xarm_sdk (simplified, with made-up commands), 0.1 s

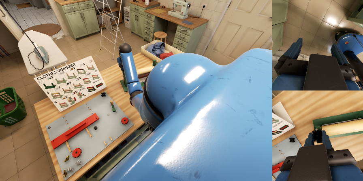R 563 -592 1041, 31 -21 -93, -55 -84 0, 29. L 322 669 842, 0 0 -100, 0 -100 0, 94. Base. Head -55 51. Camera 74 -63 1627, 36 -52 -77, -82 -57 0
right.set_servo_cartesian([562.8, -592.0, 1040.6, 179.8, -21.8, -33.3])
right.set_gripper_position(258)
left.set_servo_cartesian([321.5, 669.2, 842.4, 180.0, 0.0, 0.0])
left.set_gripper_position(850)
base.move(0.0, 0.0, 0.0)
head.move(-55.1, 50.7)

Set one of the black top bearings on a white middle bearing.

right.set_servo_cartesian([562.9, -592.2, 1026.3, 181.3, -21.8, -33.8])
right.set_gripper_position(177)
left.set_servo_cartesian([321.4, 669.2, 842.4, 180.0, 0.0, 0.0])
base.move(-0.1, 0.0, 0.0)
